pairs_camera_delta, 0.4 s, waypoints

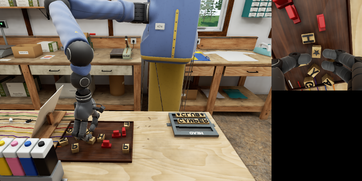R -207 193 742, 0 89 45, -29 43 -85, 24, tips 0 -24 159, 15 23 160, -15 23 160. Base. Camera 554, 0 -90 -44

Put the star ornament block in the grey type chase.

position x=+0 y=+18 z=+8 grip=+1 thumb thumb_x=+0 thumb_y=+0 thumb_z=+0 index index_x=+0 index_y=+0 index_z=+0 middle middle_x=+0 middle_y=+0 middle_z=+0 | base forward=+0 left=+0 turn_left=+0.0
